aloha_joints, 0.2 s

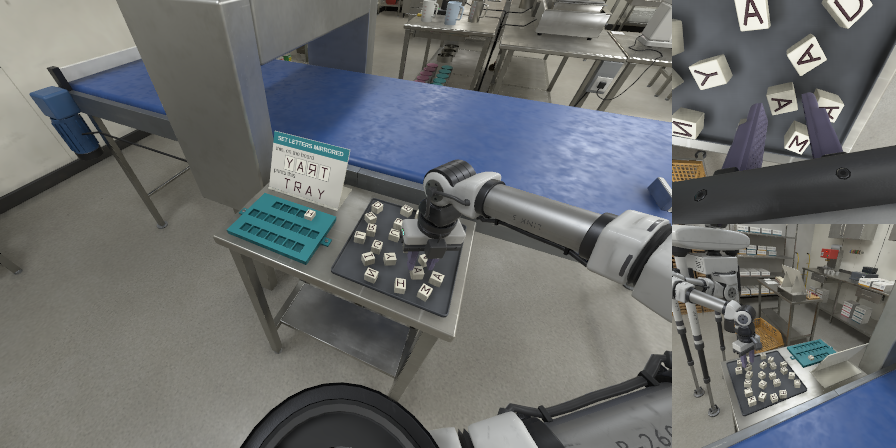R joints 83 110 -98 119 -77 74 30, 630 -173 49, 1 -1 -100, 5 -100 1, 33. Torso joints 606. Base. Head 2 46. Camera 251 2 559, 70 2 -72, 3 -100 0
[1.447, 1.916, -1.705, 2.083, -1.336, 1.287, 0.530, 0.30, 0.606, 0.000, 0.000, 0.000, 0.031, 0.799]

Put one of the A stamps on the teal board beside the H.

[1.443, 1.908, -1.719, 2.088, -1.351, 1.277, 0.537, 0.30, 0.606, 0.000, 0.000, 0.000, 0.031, 0.799]
